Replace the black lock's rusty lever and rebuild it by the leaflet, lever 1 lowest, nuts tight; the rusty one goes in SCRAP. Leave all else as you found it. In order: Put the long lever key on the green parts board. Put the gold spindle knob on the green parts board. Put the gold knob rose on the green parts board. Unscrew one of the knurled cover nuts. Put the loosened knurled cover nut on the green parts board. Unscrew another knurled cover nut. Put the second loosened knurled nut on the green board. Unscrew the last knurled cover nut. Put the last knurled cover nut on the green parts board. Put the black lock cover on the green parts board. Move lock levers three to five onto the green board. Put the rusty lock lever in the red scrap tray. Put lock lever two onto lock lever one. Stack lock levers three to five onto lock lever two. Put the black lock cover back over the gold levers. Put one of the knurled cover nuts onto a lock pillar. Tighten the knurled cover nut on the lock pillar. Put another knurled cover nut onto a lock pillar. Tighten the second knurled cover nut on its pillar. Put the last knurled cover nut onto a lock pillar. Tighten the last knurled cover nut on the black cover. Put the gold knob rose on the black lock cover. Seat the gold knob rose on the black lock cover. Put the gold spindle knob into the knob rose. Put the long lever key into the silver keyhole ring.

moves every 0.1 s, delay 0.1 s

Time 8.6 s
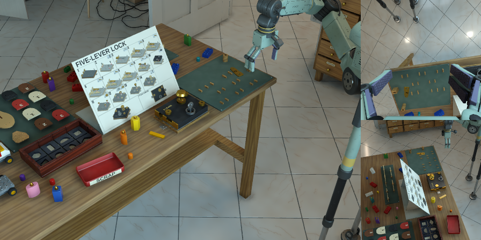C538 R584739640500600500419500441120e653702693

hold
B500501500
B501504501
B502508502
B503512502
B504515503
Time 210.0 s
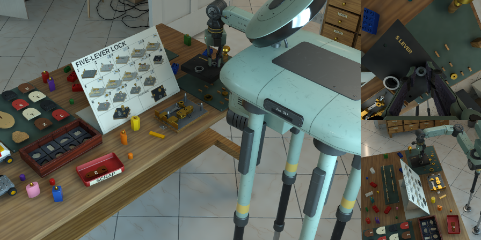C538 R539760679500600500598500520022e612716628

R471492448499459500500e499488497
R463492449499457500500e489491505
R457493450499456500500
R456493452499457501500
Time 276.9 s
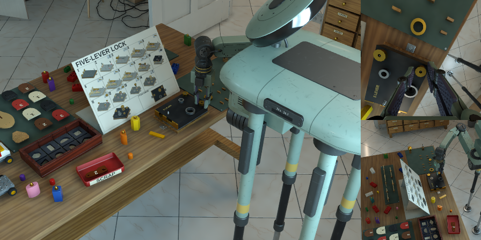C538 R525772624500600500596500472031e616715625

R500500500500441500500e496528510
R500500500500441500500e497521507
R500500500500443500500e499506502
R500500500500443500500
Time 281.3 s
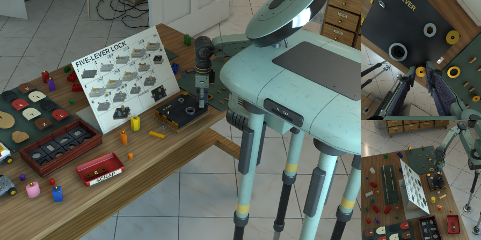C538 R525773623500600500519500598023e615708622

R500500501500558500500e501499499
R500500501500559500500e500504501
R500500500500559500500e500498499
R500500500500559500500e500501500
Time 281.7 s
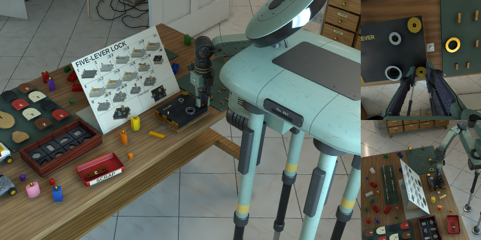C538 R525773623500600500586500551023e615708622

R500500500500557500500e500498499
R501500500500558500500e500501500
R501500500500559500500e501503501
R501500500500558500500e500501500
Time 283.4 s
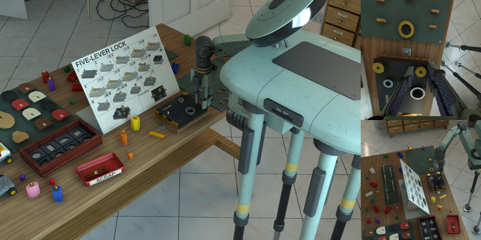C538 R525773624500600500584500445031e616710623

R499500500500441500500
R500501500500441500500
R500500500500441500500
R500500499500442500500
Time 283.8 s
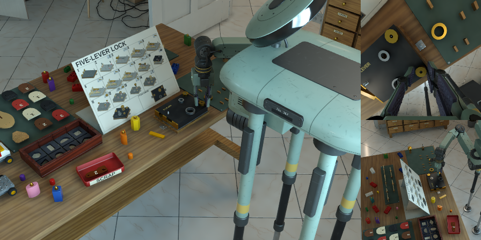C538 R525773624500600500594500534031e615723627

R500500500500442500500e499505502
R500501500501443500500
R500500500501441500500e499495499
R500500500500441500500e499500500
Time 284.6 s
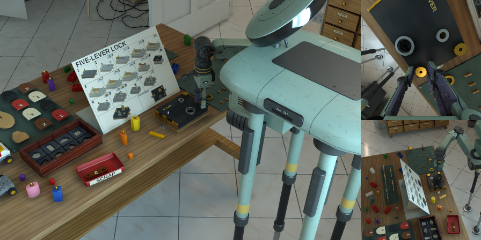C538 R525773624500600500468500595031e614725628

R500500500500441500500e500501500
R500500500500441500500e501498499
R500500500500441500500
R500500500500443500500e499499500
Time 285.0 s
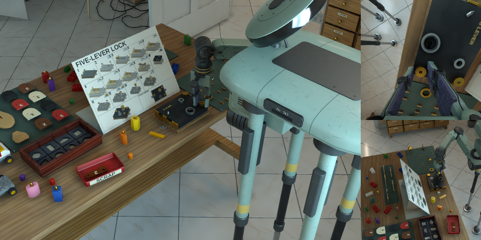C538 R525773624500600500408500538031e615725628

R500500500500442500500e500501500
R500500500500441500500e500493498
R500500500500441500500e500500500
R500500500500443500500
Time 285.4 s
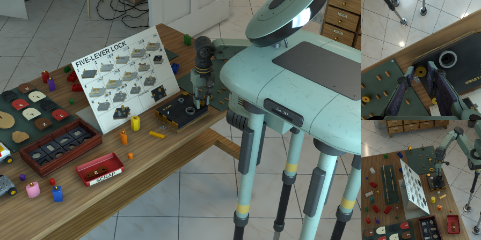C538 R525773624500600500409500458031e615725628

R500500500500443500500
R500500500500445500500
R500500500500465500500
R500500500500487500500
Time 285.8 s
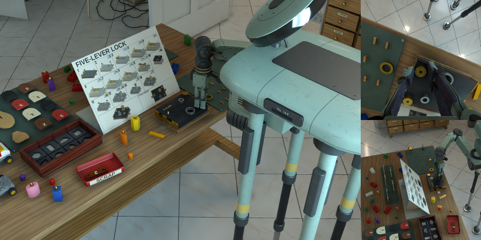C538 R525773624500600500469500405031e613732630

hold
hold
R500500500501501500483
R500500500501506500500e502489497
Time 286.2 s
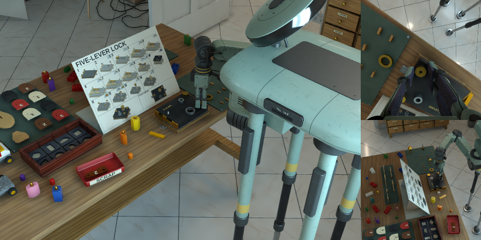C538 R525773624500600500480499402031e613733630

R500500500500525500500e506469491
R500500500499545500500
R500500500500556500500e504468490
R500500500500557500500
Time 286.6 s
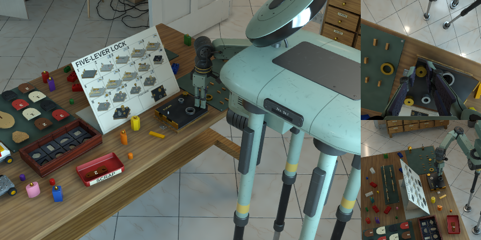C538 R525773624500600500449500414023e615724628

R500500500500558500500
R500500500500558500500e501483494
R500500500500558500500
R500500500500559500500
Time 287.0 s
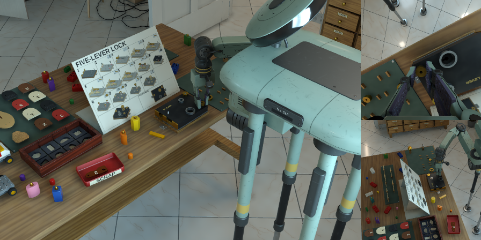C538 R525773624500600500402500478022e616714625

R500500500500558500500e500482492
R500500500500559500500e500494497
R500500500500558500500e500499499
R500500500500557500500e500501500
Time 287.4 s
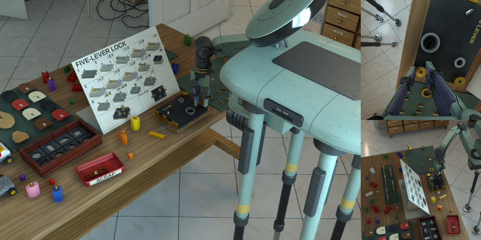C538 R525773624500600500419500559022e616708622

R500500500500558500500e500498499
R500500500500558500500e500504502
R500500500500558500500e499499500
R500499500500558500500e500502501
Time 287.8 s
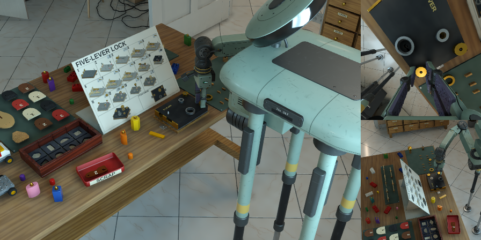C538 R525773624500600500489500599022e616708622

R500500500500558500500e500496498
R500500500500559500500e500500500
R500499500500559500500e500500500
R500499500500558500500e500505502
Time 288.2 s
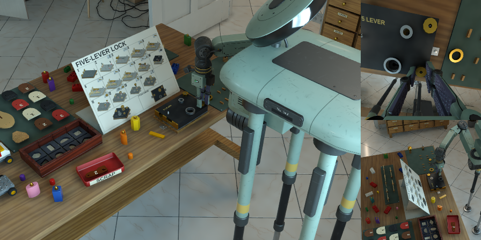C538 R525773624500600500566500576022e616708622

R501499500500558500500e500499499
R500499499500559500500e501498499
R500499499500559500500e500495498
R500499499499561500500e500499500
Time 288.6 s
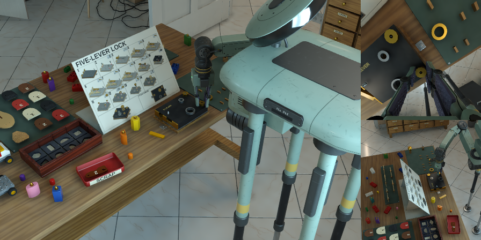C538 R525773624500600500600500505023e616708622

R500499500500561500500e500502501
R501498500500556500500e501502500
R500498499500536500500
hold
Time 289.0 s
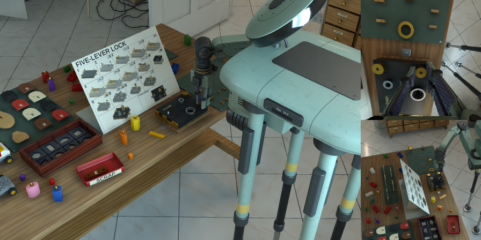C538 R526773624500600500571500430023e616709622

R500498500500504500500
hold
R500498500500503500500
R500498500500514500500
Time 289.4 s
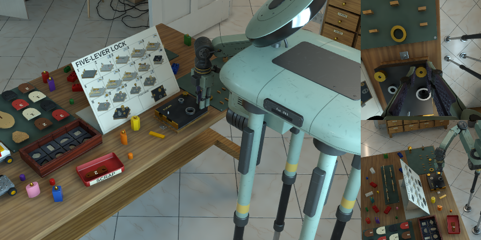C538 R525773624500600500561500421022e616708622

R501498500500525500500
R501498500500520500500
R501498499500509500500
hold
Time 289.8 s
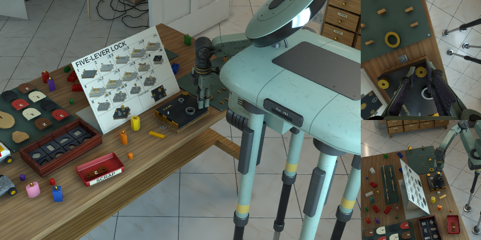C538 R525773624500600500541500409022e615704620

hold
R501498499500499500510
R501498499500495500509e500505502
R501498499500478500500e501514506
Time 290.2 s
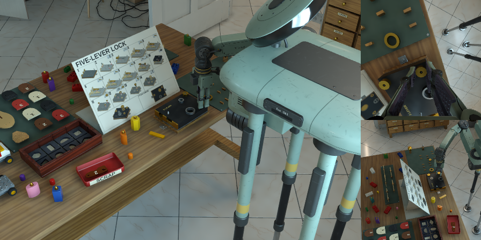C538 R525773624500600500540500409022e615704620

R500499500500459500500
R500501500500449500500
R499501500500447500500
R499500500500447499500
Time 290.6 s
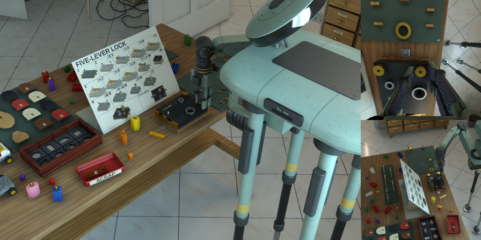C538 R525773624500600500579500438031e616712623

R500500500500448499500e497523510
R500500500500447500500
R500500500500446500500
R500500500500447500500
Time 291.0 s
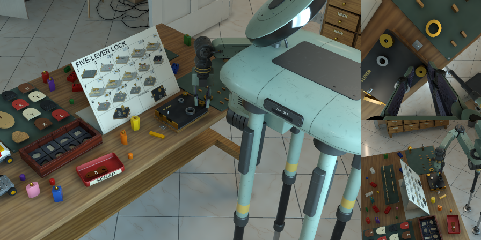C538 R525773624500600500600500509031e615721627

R500500500500451500500e499503501
R500500500500468500500
hold
hold
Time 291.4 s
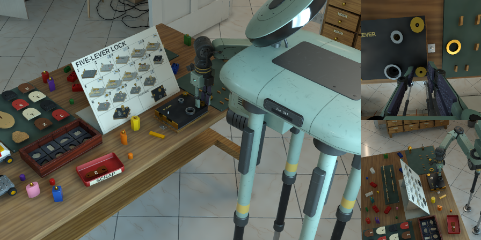C538 R525773624500600500574500568031e615724628

hold
R500500500500501500483
R500500500500506500500
R500500500500525500500
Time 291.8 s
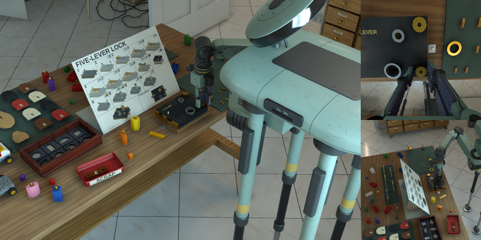C538 R525773624500600500573500568029e615725628

R500500500500545500500
R500500500500556500500
R500500501500558500500
R501500500500558500500
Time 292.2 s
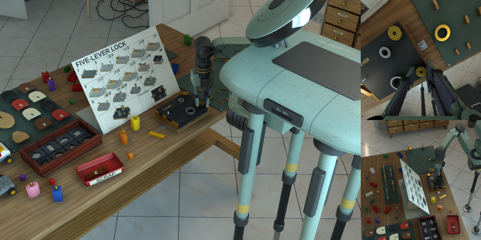C538 R525773624500600500599500512024e615718626

R500500499500558500500
R500499499500559500500e500487495
R501499500500556500500e498493497
R501498500500536500500
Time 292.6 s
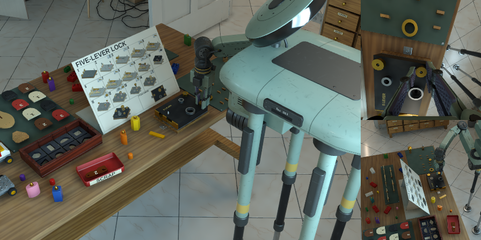C538 R525773624500600500570500429023e616708622

R500498499
hold
hold
R499498499500515500500
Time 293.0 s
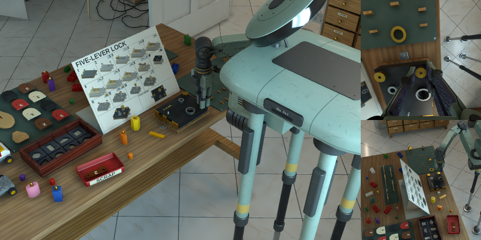C538 R526773624500600500562500421022e616707622

R499498499500526500500
R499498499500522501500
hold
R501498500500502500500
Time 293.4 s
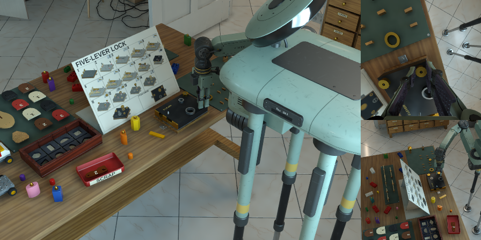C538 R525773624500600500541500409022e615704620

hold
R501498500500501500513
hold
hold
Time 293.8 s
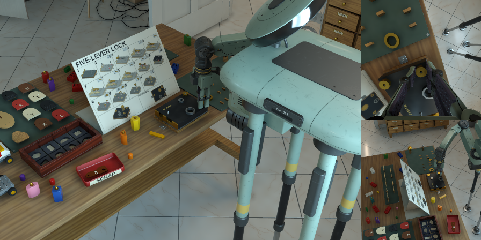C538 R525773624500600500540500408026e615703620

R500500500
R500499500
R500492500
R500485500e500498499
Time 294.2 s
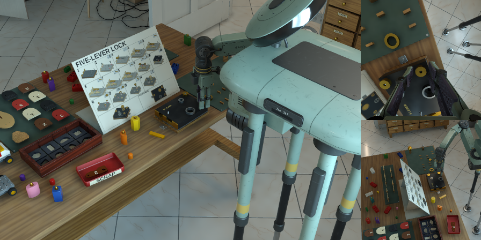C538 R525772624500600500540500408035e616703619

R502478502500498500500e502498497
R505477506500496500500
R511483514500492499500
R517493522500487499500
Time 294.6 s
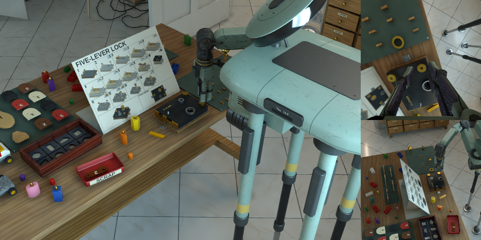C538 R527764625500600500543501410035e617702618

R525502531499481500500
R532507539500476500500
R536510545500473500500
R538510547501472500500
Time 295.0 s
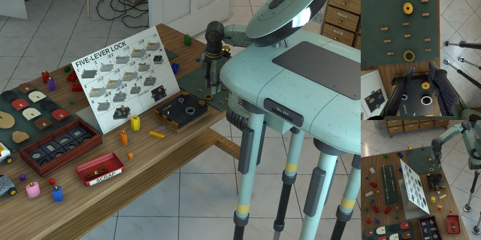C538 R537765639500600500567500426035e623710616

R538510547501472499500e512528496
R536510544501473499500
R531509540501476499500
R526508533501481500500
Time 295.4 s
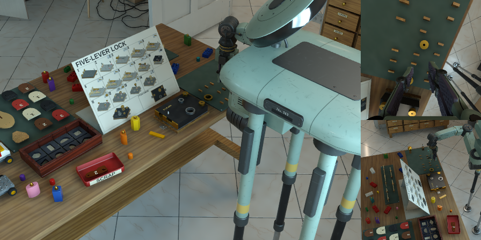C538 R552769658500600499590500457035e629722614

R518511522501487500500
R513517515501491499500
R505521508501495499500
R501524503
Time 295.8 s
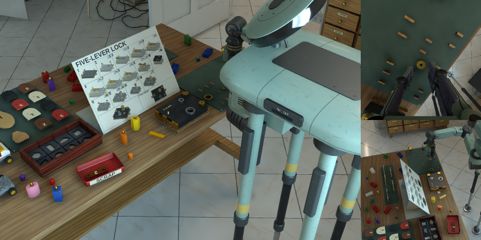C538 R559774667500600500596500474035e630727614

R499519500
R500514499500500500500
R500506500
hold
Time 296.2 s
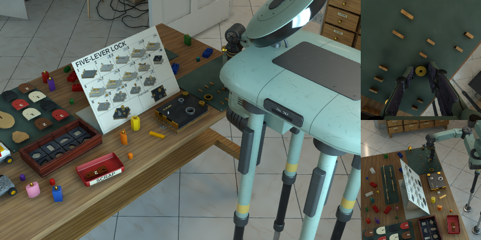C538 R559782667500600500597500475035e631731614

hold
R500500500500500500479
hold
hold
hold
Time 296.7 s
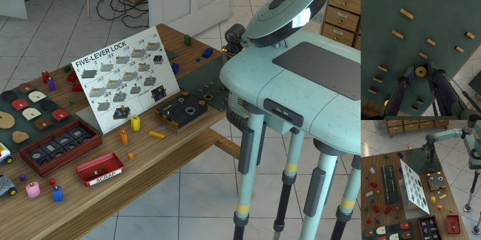C538 R559782667500600500597500475028e631731614

hold
hold
hold
hold
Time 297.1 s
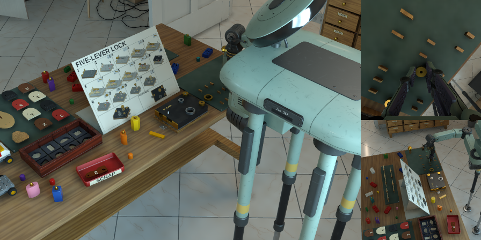C538 R559782667500600500597500475023e631731614

R500498500
R500491500
R499483500500499500500
R496477497500492500500
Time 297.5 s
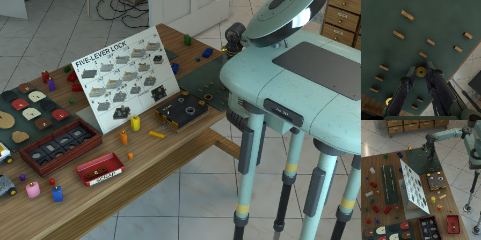C538 R559778667500600500597500475023e631729614

R492475493500482500500e497481500
R486481488500469500500e495479501
R480489484500458500500
R476494481500450500500
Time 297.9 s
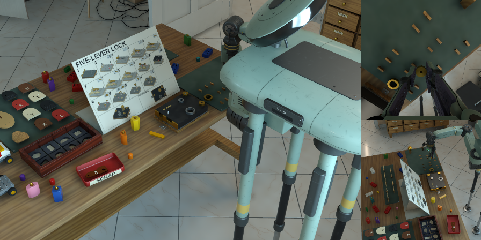C538 R555771664500600500600500507023e630723614

R476496480499448500500e493497508
R475496479499447500500e492491507
R476497479500448500500e491497509
R476497480500448500500e490505512
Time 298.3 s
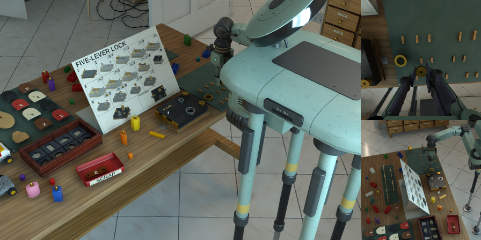C538 R544769654500600500561499579023e625721618

R476496480499447500500e489494510
R476496480499448500500e488492510
R476496480500448500500e486499513
R476497480500448501500e485504514
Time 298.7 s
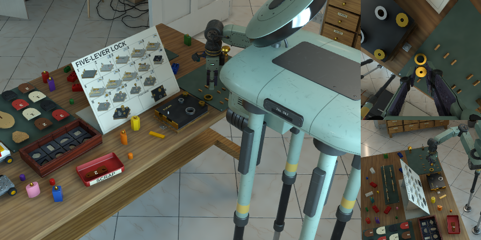C538 R535767646501600500500500600023e621720621

R475496480499448500500e485493512
R476496480499448500500e482494513
R476496480500447500500
R476497480500448500500e479500515
